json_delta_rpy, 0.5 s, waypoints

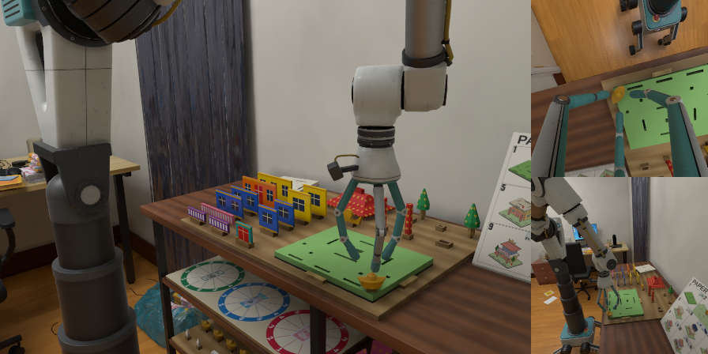R 374 -366 92, 0 0 -100, 70 71 0, 46, tips 0 -29 200, 25 15 199, -25 15 200. Base. Camera -210 -776 432, 62 74 -26, 76 -65 -4

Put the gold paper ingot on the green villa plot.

{"arm": {"position": {"x": -1.2, "y": -0.7, "z": -39.1}, "rotation": {"roll": 0.1, "pitch": 0.0, "yaw": 0.6}, "thumb": {"thumb_x": 0.0, "thumb_y": 0.1, "thumb_z": 0.0}, "index": {"index_x": 0.3, "index_y": 0.2, "index_z": 0.1}, "middle": {"middle_x": -0.3, "middle_y": 0.1, "middle_z": 0.1}}, "base": {"forward": 0.0, "left": -0.1, "turn_left": 0.0}}
